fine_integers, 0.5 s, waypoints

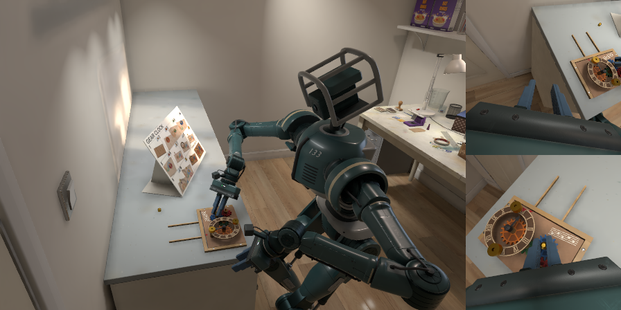R 440 -56 42, 45 46 -76, 72 -70 0, 13. L 428 269 115, 58 -34 -74, -51 -86 0, 32. Base. Camera 595 893 836, -19 -85 -49, -98 21 2
44020,-5564,4155,-25087,-10636,-9227,1285,42797,26943,11469,26683,-7272,10314,3204,0,0,0

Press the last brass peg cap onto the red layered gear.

43950,-5633,4510,-25085,-10635,-9233,3085,42784,26955,11452,26682,-7270,10317,3204,0,9,2
